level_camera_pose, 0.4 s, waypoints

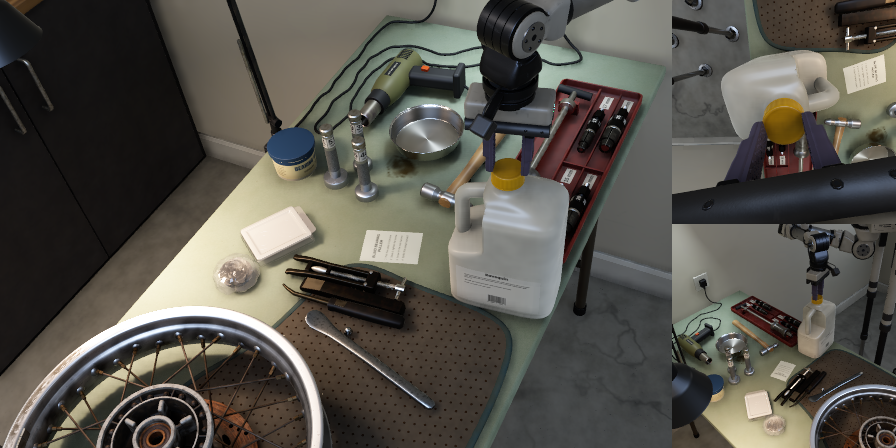R 132 748 789, 0 100 0, -95 -1 32, 38. Camera 1031, -11 72 68, 99 15 0
R533687447500600500405499532038

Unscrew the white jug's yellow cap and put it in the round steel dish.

R533687448500600500400500505038
